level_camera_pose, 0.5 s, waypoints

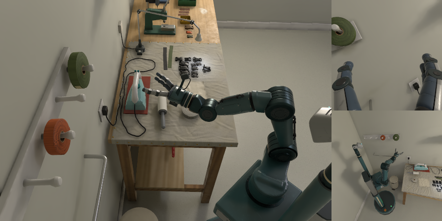R -41 709 741, -90 -20 39, 31 34 89, 106, tips 0 -66 120, 10 66 121, -10 66 121. Camera 1217, 1 76 65, 100 -1 0
R490677435410480539531534589106t500500500i500500500m500500500

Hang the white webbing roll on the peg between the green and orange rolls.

R505700452414507550549533581106t500499500
